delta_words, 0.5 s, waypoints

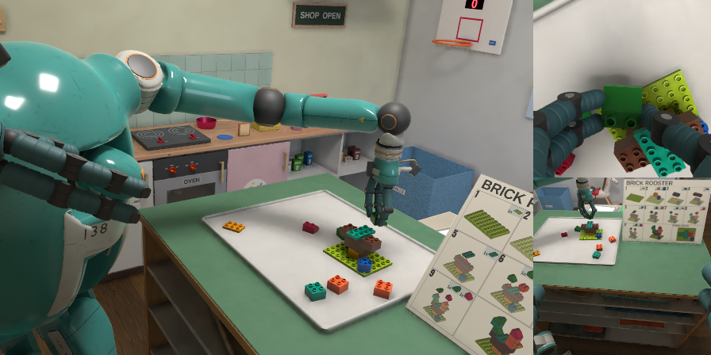R -152 177 424, 69 46 56, 64 -2 -77, 126, tips 0 -75 146, 12 74 147, -12 74 147. L 290 496 1027, 1 100 2, 12 1 -99, 25, tips 0 21 145, 12 -21 146, -12 -21 146. Base. Camera 591, 2 38 93, 100 -6 0

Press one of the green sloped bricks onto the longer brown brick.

R down 1 tipaway 0 L left 31 up 20 near 9 cw 36 close 15t500473486i500523491m500523491 B500500500
